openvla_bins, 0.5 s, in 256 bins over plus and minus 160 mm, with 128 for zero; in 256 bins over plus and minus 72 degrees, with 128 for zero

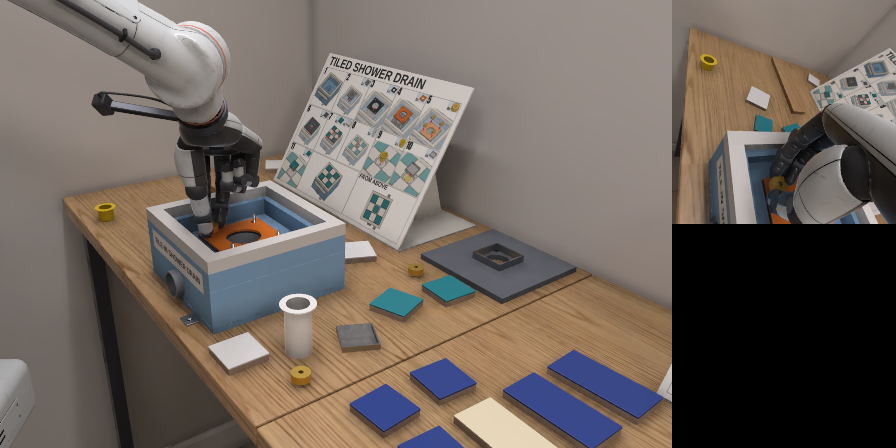R -193 -6 970, -2 91 41, 5 -41 91, 14, tips 21 48 176, 33 84 177, 8 84 177, -14 58 82, -30 58 74. Base. Camera 492, 1 -91 -41

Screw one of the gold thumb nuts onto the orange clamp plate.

128 128 128 127 165 145 1 128 128 128 128 128 128 128 127 128 127 129 127 128 129 127 128 128 128
